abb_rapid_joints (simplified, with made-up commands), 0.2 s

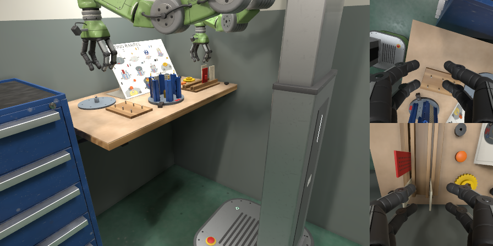R joints 24 29 17 59 131 133 106, 567 -410 951, 0 1 -100, 100 3 0, 48, tips 18 -32 147, 18 32 147, -18 32 147, -18 -32 146. L joints 16 -12 74 54 68 -157 -114, 488 308 1036, -1 0 -100, 97 24 -1, 38, tips 18 27 146, 18 -27 146, -18 -26 146, -18 27 147. Torso joints 814. Base. Camera -286 790 1179, 59 -71 -40, -78 -63 -4
T_ROB_R: MoveAbsJ [23.7,28.6,16.9,59.3,131.3,132.9,105.9], v10, fine, tool0;
T_ROB_R: g_MoveTo 48.4;
T_ROB_R: Set_thumb [18.4,-32.2,146.6];
T_ROB_R: Set_index [18.4,32.3,146.8];
T_ROB_R: Set_middle [-18.4,31.8,146.7];
T_ROB_R: Set_ring [-18.4,-32.1,146.2];
T_ROB_L: MoveAbsJ [15.5,-11.8,73.7,53.8,67.9,-156.9,-113.9], v10, fine, tool0;
T_ROB_L: g_MoveTo 38.0;
T_ROB_L: Set_thumb [18.4,27.1,146.4];
T_ROB_L: Set_index [18.4,-26.9,146.4];
T_ROB_L: Set_middle [-18.4,-26.3,146.3];
T_ROB_L: Set_ring [-18.4,27.2,146.7];
Set_torso [814.1];
Set_base [0.0,0.0,0.0];

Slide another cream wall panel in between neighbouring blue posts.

T_ROB_R: MoveAbsJ [24.8,29.7,15.8,59.0,132.4,131.7,110.1], v60, fine, tool0;
T_ROB_R: g_MoveTo 48.1;
T_ROB_R: Set_thumb [18.4,-31.9,146.6];
T_ROB_R: Set_index [18.4,32.3,146.7];
T_ROB_R: Set_middle [-18.4,31.9,146.6];
T_ROB_R: Set_ring [-18.4,-32.4,146.2];
T_ROB_L: g_MoveTo 38.2;
T_ROB_L: Set_thumb [18.4,27.3,146.4];
T_ROB_L: Set_index [18.4,-26.7,146.0];
T_ROB_L: Set_middle [-18.4,-26.7,146.3];
T_ROB_L: Set_ring [-18.4,27.2,146.2];
Set_base [0.0,0.1,0.0];
